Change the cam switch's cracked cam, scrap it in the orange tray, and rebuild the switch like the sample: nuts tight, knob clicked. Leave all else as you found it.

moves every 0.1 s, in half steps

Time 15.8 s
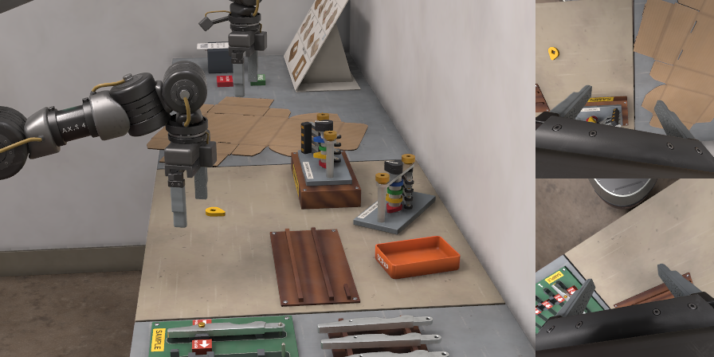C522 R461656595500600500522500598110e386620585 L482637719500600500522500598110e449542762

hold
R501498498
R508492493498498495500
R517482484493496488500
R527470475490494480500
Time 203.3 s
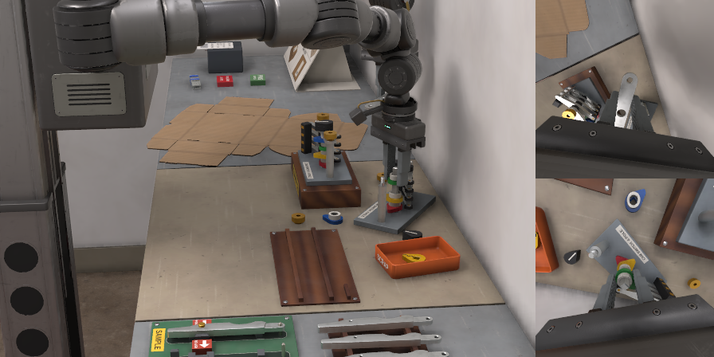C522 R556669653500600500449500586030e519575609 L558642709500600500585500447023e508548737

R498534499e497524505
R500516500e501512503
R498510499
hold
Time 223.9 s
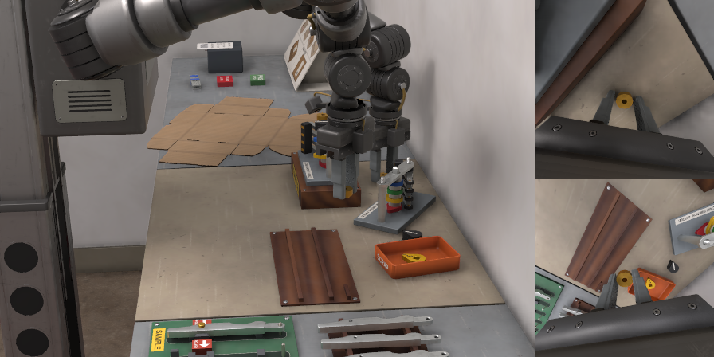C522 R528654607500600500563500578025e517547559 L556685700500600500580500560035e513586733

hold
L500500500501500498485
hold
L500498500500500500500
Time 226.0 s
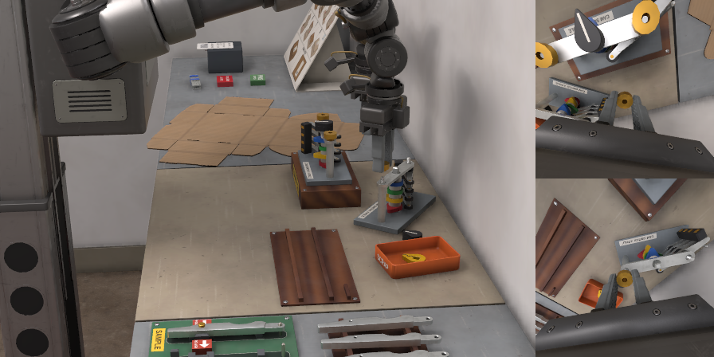C522 R548655640500600500551500586025e520553593 L547654694500600500542499591025e511563737

R500512500 L494496495e499490497
R501506498 Le499496497
L500500500500500500500
hold
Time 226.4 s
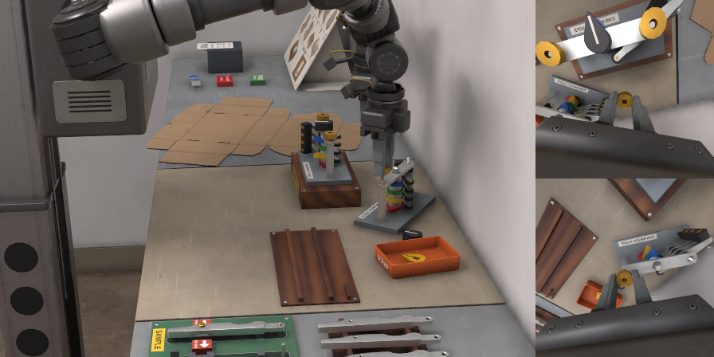C522 R548657640500600500551500586025e520555594 L546654693500600500540500592025e511561737

hold
hold
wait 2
R500500500500492500500
R498500499500482500500
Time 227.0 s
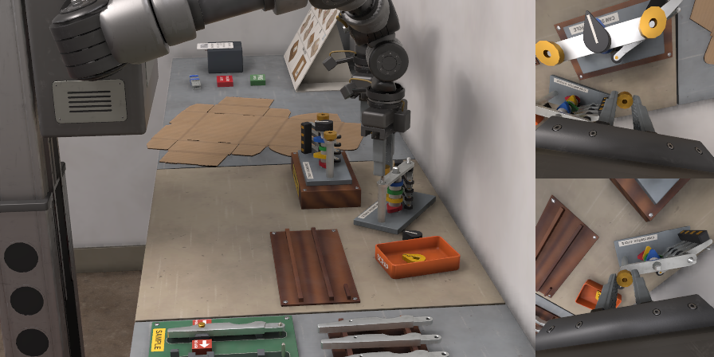C522 R548657640500600500548500588025e520554594 L546654693500600500540500592025e511561737

R498500499500474500500
R500500500500468500500
R500498500500466500500
R500500500500468500500
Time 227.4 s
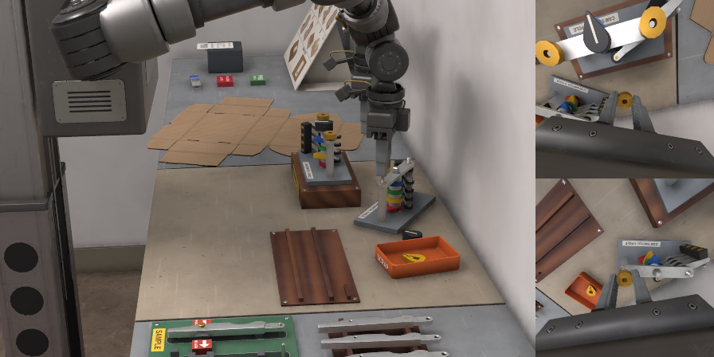C522 R548657640500600500526500596025e519553595 L546654693500600500540500592025e511561737

R500504500500478500500
R499508502500488500500
R498512499500494500500
R498512499
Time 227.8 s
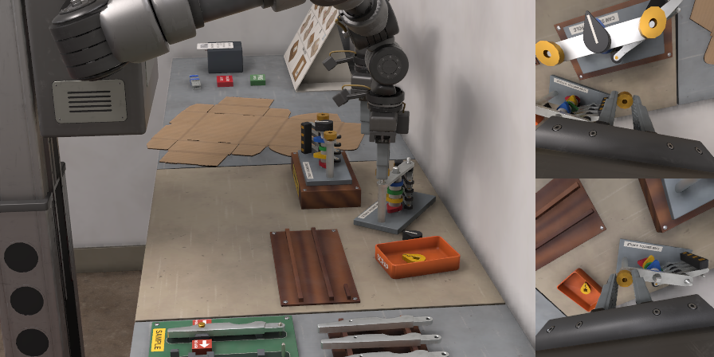C522 R548659640500600500518500598025e519553596 L546654693500600500540500592025e511561737

R500510500
R500508500
hold
hold
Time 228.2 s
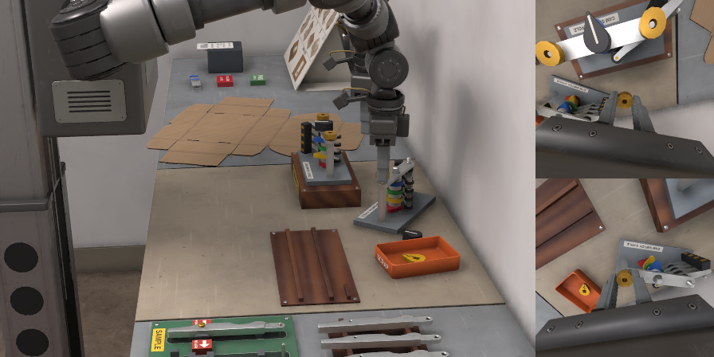C522 R548660640500600500518500598025e519555596 L546654693500600500540500592025e511561737

hold
R498502499500528500500
R498502499500556500500
R498502499500582500500
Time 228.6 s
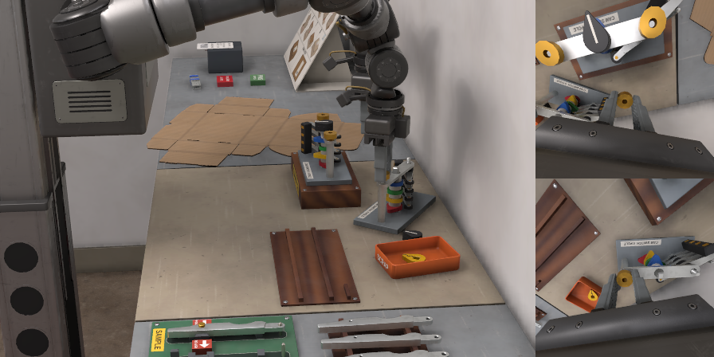C522 R548660640500600500543500590025e520556595 L546654693500600500540500592025e511561737

R498504499500600500500
R498504499500610500500
R500504500500610500500
R500504500500610500500
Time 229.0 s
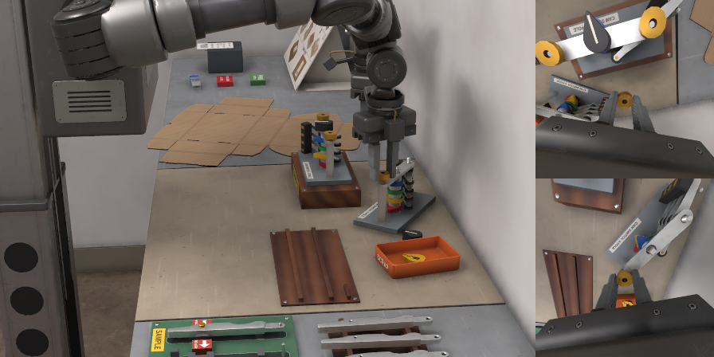C522 R548660640500600500594500533025e521561592 L546654693500600500540500592025e511561737

R500504500500610500500
R500504500500610500500
R500504500500610500500
R500504500500610500500e503522493
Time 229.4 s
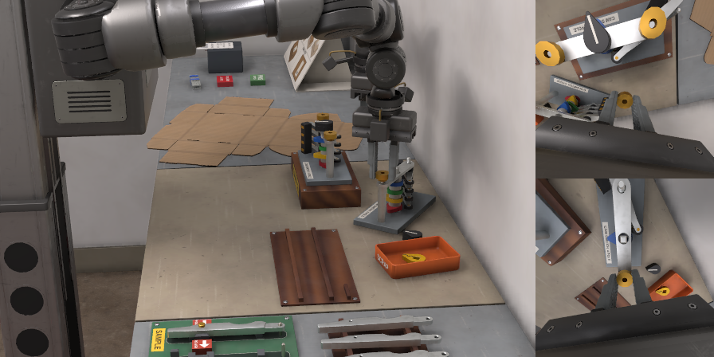C522 R548660640500600500590500456025e523567589 L546654693500600500540500592025e511561737

R500504500500610500500e502508496
R500504500500610500500e500500500
R500504500500610500500e500504500
R500504500500610500500e501504498
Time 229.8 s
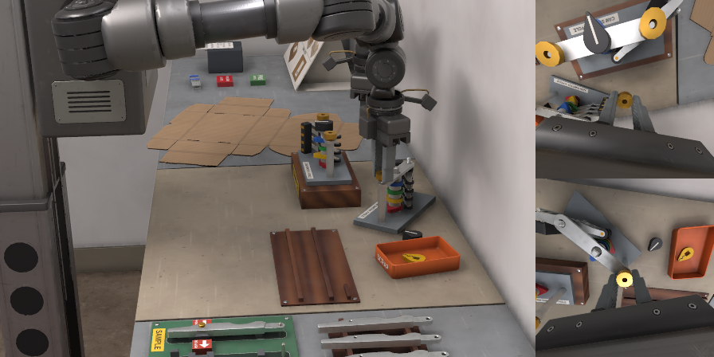C522 R548660640500600500530500405025e523568589 L546654693500600500540500592025e511562737

R500504500500610500500e501506498
R500504500500610500500e500500500
R500504500500610500500e500502500
R500504500500610500500e500500500
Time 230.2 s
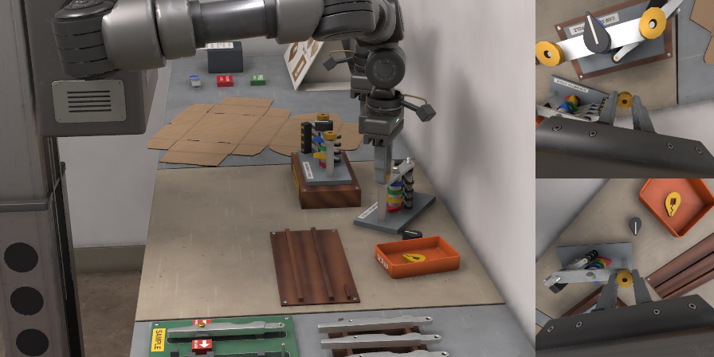C522 R548660640500600500453500412025e523568589 L546654693500600500540500592025e511561737

R500502500500610500500e501506498
R500502500500612500500e501504498
R500504500500610500500e500500500
R500504500500610500500e500502500
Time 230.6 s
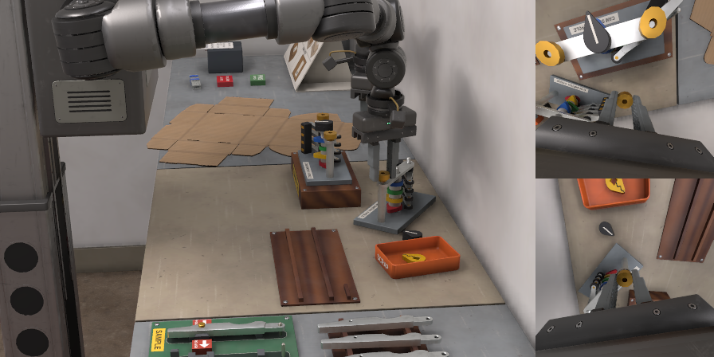C522 R548660640500600500404500472025e523568589 L546654693500600500540500592025e511561737

R500504500500610500500e500500500
R500504500500610500500e501500498
R498504499500610500500e500500500
R498504499500610500500e501506498
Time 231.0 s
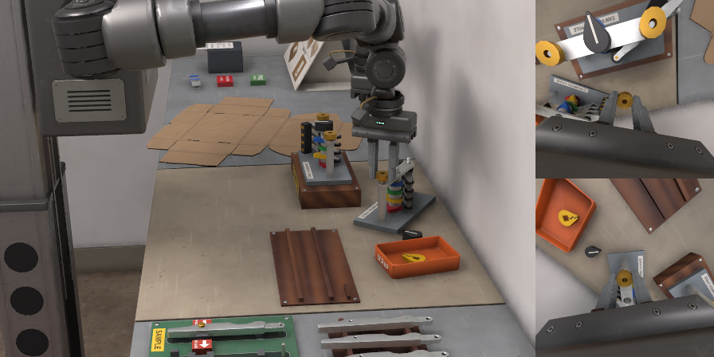C522 R548660640500600500413500550025e523568589 L546654693500600500540500592025e511561737

R498504499500610500500e501506498
R498504499500610500500
R498504499500608500500e502516496
R498504499500594500500e501504498
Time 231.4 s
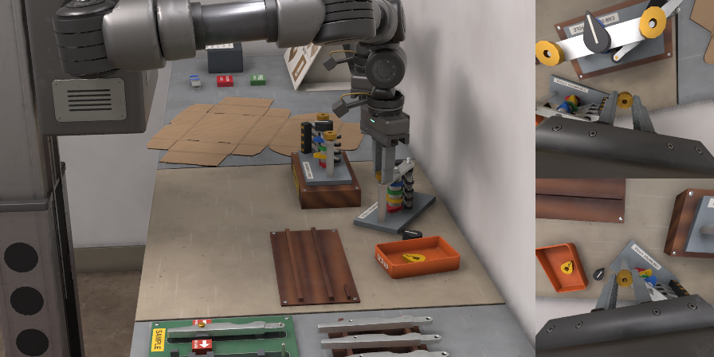C522 R548660640500600500474500597025e523570588 L546654693500600500540500592025e511561737

R498504499500570500500
R498502499500542500500
hold
hold
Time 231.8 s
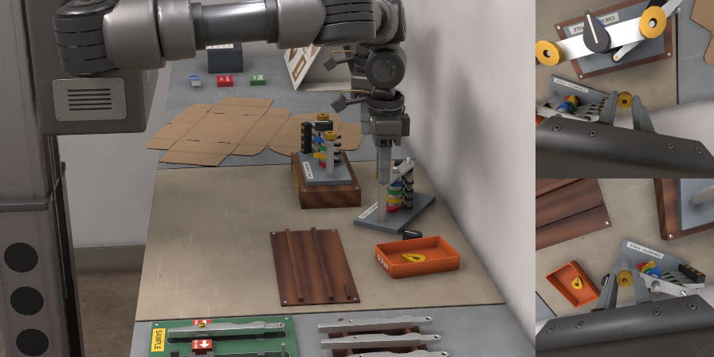C522 R548660640500600500499500600025e523571588 L546654693500600500540500592025e511561736

hold
R498504499500500500510
R498504499500500500508
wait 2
R500498500500486500500
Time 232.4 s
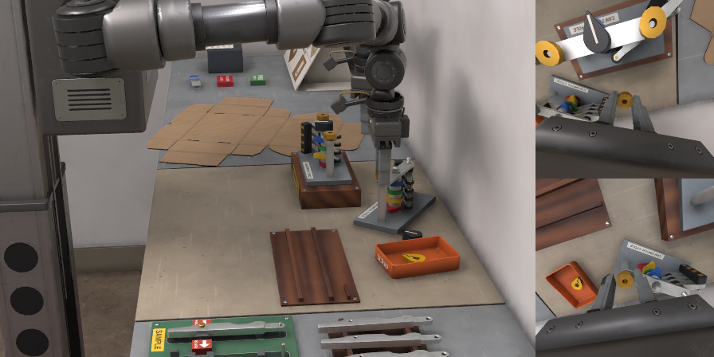C522 R548661640500600500499500600033e523571588 L546654693500600500540500592025e511561736

R500498500500460500500
R500498500500432500500e497478507
R500498500500408500500
R500498500500396500500
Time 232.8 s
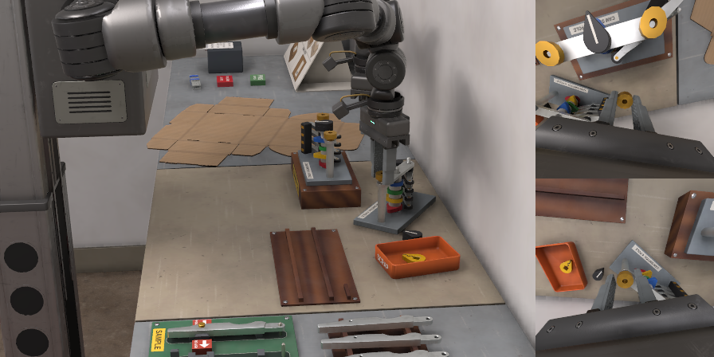C522 R548661640500600500455500589033e523567589 L546654693500600500540500592025e511562737

R500498500500394500500e496472509
R500500500500392500500
R500500500500392500500
R500500500500392500500e494472513
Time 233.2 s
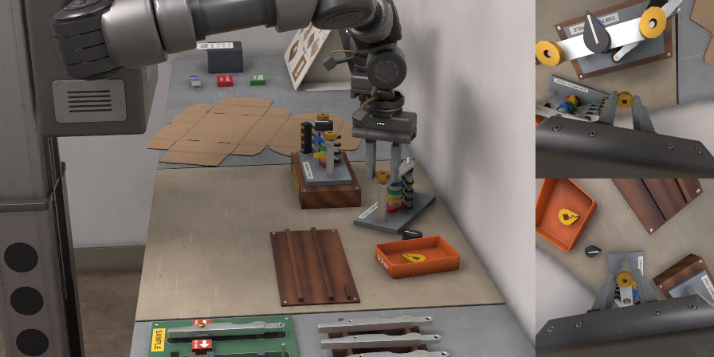C522 R548660640500600500405500530033e522562592 L546654693500600500540500592025e511561737

R500498500500392500500
R498498499500392500500
R498500499500392500500e496490505
R500500500500392500500e499500497
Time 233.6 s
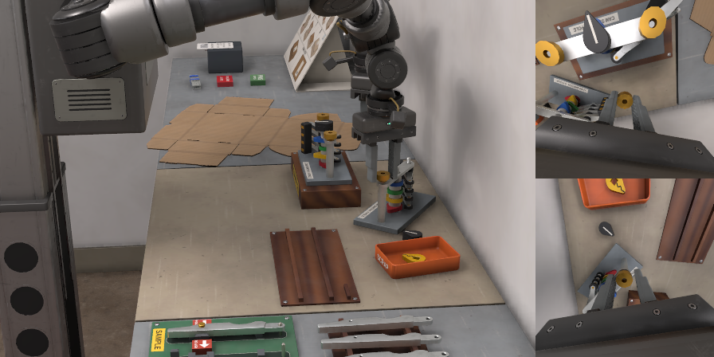C522 R548660640500600500412500453033e520557594 L546654693500600500540500592025e511561736

R500500500500390500500e503506495
R500500500500392500500
R500500500500392500500e500498500
R500500500500392500500e502506496
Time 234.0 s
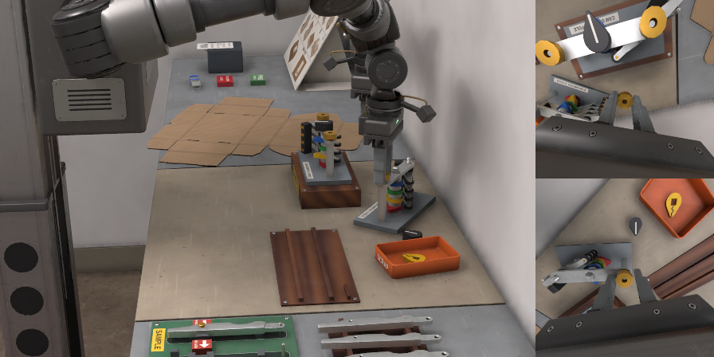C522 R548660640500600500473500404033e521558594 L546654693500600500540500592025e511561736

R500500500500394500500
R500500500502392501500e500498500
R500498500502390501500e499500497
R499500497500392500500e501502498
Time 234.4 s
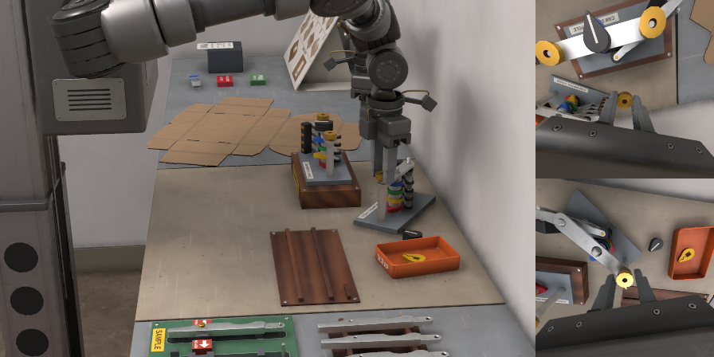C522 R548660640500600500550501413033e520558594 L546654693500600500540500592025e511561737

R500500500500392500500e501502498
R500498500500392500500e500500500
R498502499500392500500e500500500
R500498500501392498500e501500498
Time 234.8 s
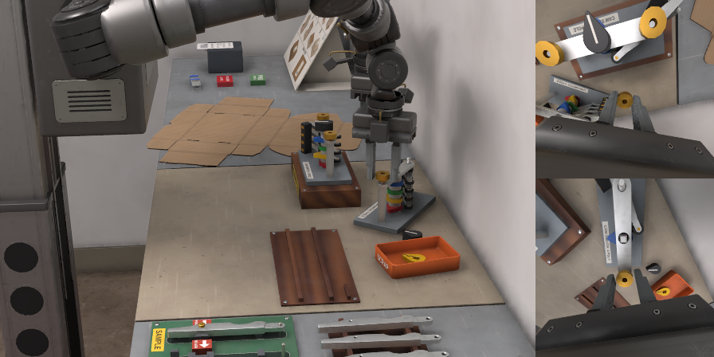C522 R548660640500600500597500474033e520558594 L546654693500600500540500592025e511561737

R500500500500392500500e500500500
R500500500500392500500e499500502
R499500502500390500500e500500500
R500500500500392500500
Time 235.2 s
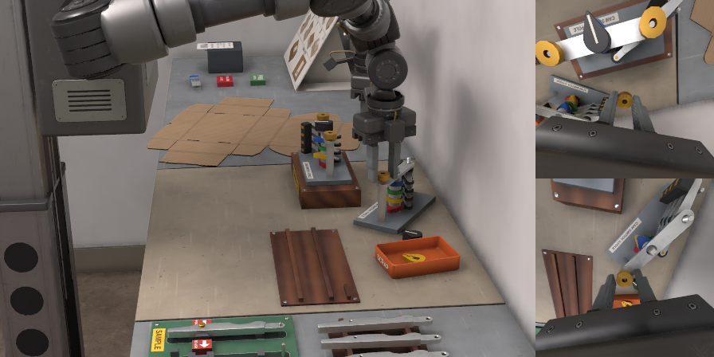C522 R548660640500600500585500552033e521558594 L546654693500600500540500592025e511561737

R500500500500392500500
R498498499500402500500
R497498501500418500500
R500500500500444500500
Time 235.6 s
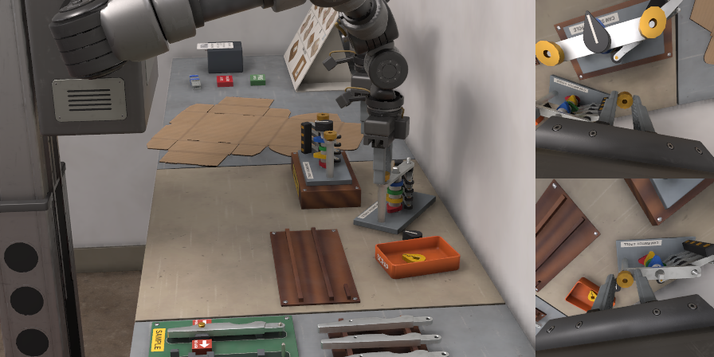C522 R548660640500600500530500595033e519553597 L546654693500600500540500592025e511561736

R501500498500476500500
hold
hold
R500500500500500500487
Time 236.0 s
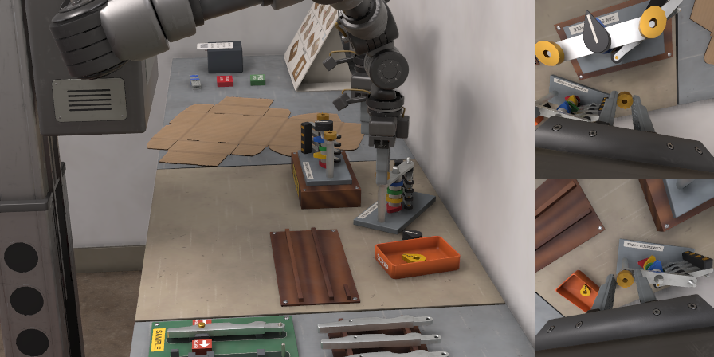C522 R548660640500600500520500598033e519553597 L546654693500600500540500592025e511561737

hold
hold
hold
R498500499500514500500
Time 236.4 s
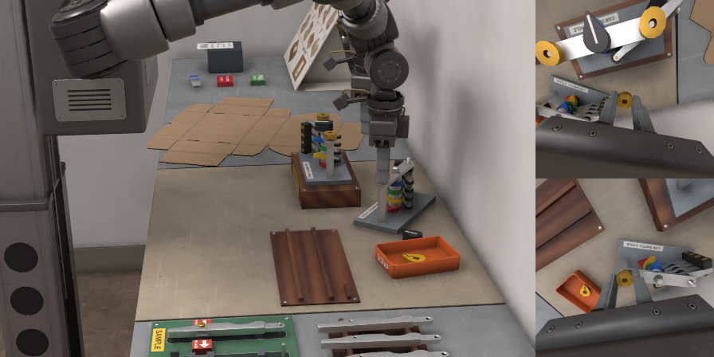C522 R548660640500600500520500598026e519553597 L546654693500600500540500592025e511561737

R498500499500540500500
R498500499500568500490
R498500499500592500500
R498500499500604500500
